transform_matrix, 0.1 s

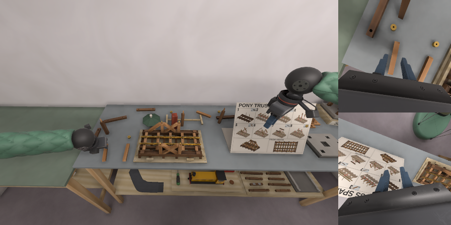R 541 -427 1163, 0 0 -100, -54 84 0, 30. L 540 389 941, 37 9 -92, 24 -97 0, 36. Base. Head 1 43. Camera 141 2 1595, 73 2 -69, 3 -100 0
right matrix: -0.840 -0.543 -0.003 0.541 -0.543 0.840 -0.004 -0.427 0.005 -0.001 -1.000 1.163; gripper: 0.030
left matrix: 0.896 0.239 0.373 0.540 0.220 -0.971 0.092 0.389 0.385 0.000 -0.923 0.941; gripper: 0.036
base: 0.000 0.000 0.000
head: 0.025 0.750

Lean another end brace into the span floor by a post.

right matrix: -0.840 -0.543 -0.004 0.541 -0.543 0.840 -0.003 -0.427 0.005 0.000 -1.000 1.163
left matrix: 0.897 0.239 0.372 0.539 0.221 -0.971 0.092 0.388 0.384 0.000 -0.924 0.919
head: 0.023 0.749
